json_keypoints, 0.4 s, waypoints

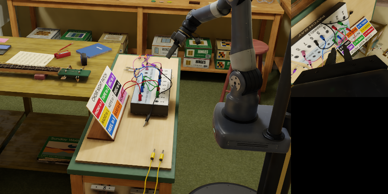R 401 -244 252, 52 37 -77, 9 88 48, 24. Base. Camera 378 1486 998, 7 -87 -49, -100 -9 2
{"arm": {"points": [338.1, -288.0, 344.9, 398.6, -263.4, 241.8, 402.5, -224.7, 262.8]}, "base": [0.0, 0.0, 0.000]}

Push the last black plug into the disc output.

{"arm": {"points": [365.9, -207.8, 347.1, 412.5, -175.7, 239.0, 433.9, -147.6, 265.6]}, "base": [0.0, -0.3, 0.000]}
